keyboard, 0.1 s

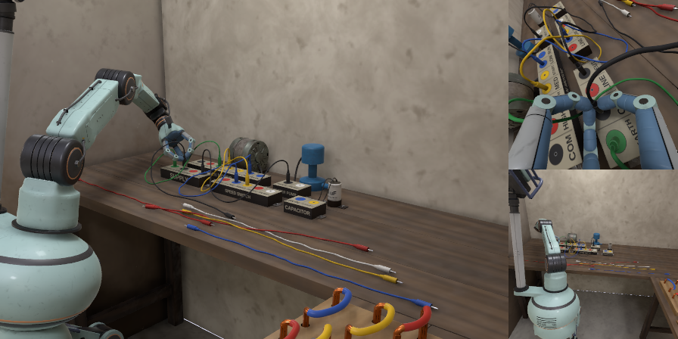R -234 493 1927, 50 62 -60, -77 63 2, 6, tips 0 -10 131, 12 9 133, -8 -2 131. Base. Camera 560, 0 26 96, 100 1 0

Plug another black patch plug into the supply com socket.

> a2 w2 x6
